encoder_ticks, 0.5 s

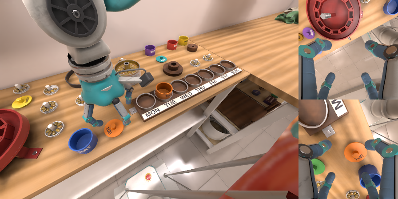R joints 76 23 -94 105 72 -72 -6, 319 -33 71, -1 0 -100, -29 96 0, 76, tips 0 -45 123, 44 0 123, 0 45 123, -44 0 123. L joints 104 82 -103 137 -80 69 -5, 314 277 266, 0 -1 -100, 25 -97 0, 76, tips 0 45 123, 45 0 123, 0 -45 123, -45 0 123. Torso joints 586. Base. Head -30 52. Camera 142 -37 313, 54 -31 -79, -50 -87 0
2913,2310,977,3247,2870,1234,1979,76,0,-45,123,44,0,123,0,45,123,-44,0,123,3233,2979,874,3610,1133,2831,1994,76,0,45,123,45,0,123,0,-45,123,-45,0,123,586,0,0,2048,1710,2636

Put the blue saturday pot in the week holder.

2920,2114,1005,3063,2889,1207,1988,76,0,-45,123,45,0,123,0,45,123,-45,0,123,3233,2978,874,3609,1134,2831,1994,76,0,45,123,44,0,123,0,-44,123,-44,0,123,586,0,0,2048,1710,2636
